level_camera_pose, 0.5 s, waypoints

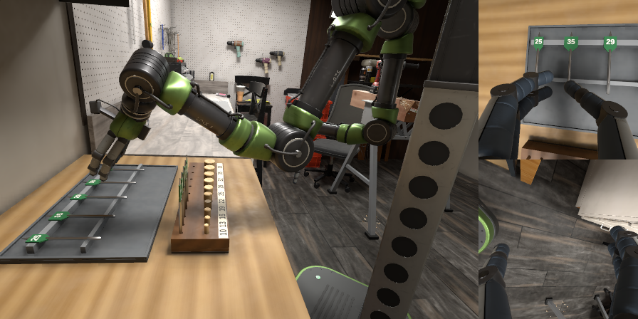R 262 486 1235, -27 93 26, -45 -36 82, 126, tips 0 -75 146, 12 74 147, -12 74 147. L -281 238 546, -48 86 -19, -7 18 98, 14, tips 0 16 145, 12 -15 147, -12 -15 147. Base. Camera 1177, 2 34 94, 100 -6 0
R566621559473593526455464582126t500500500i500500500m500500500 L430559387452586481493518598014t500500500i500500500m500500500 B500500500

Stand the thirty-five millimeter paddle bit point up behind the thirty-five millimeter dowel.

R566621559472593526455464582126 L413573388491595472493528596014m500501500
